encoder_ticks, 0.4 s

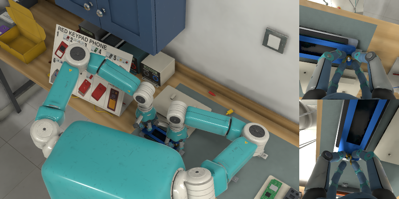R joints 71 40 -63 126 80 -99 142, 332 -112 51, 0 0 -100, 70 -71 0, 21, tips 0 -18 123, 18 0 123, 0 16 123, -18 0 123. L joints 106 32 -97 108 -81 66 -136, 377 38 52, 0 0 -100, -65 76 0, 20, tips 0 17 123, 18 0 123, 0 -16 122, -17 0 123. Torso joints 341. Base. Camera -496 -385 1426, 57 26 -78, 37 -93 -4
2853,2508,1328,3487,2953,921,3668,21,0,-18,123,18,0,123,0,16,123,-18,0,123,3251,2417,942,3278,1124,2793,496,20,0,17,123,18,0,123,0,-16,122,-17,0,123,341,0,0,2048

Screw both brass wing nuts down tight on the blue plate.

2947,2538,1347,3552,3072,926,3701,47,0,-34,123,34,0,123,0,33,123,-34,0,123,3311,2488,973,3359,1179,2820,557,46,0,34,123,34,0,123,0,-33,123,-34,0,123,340,0,0,2048
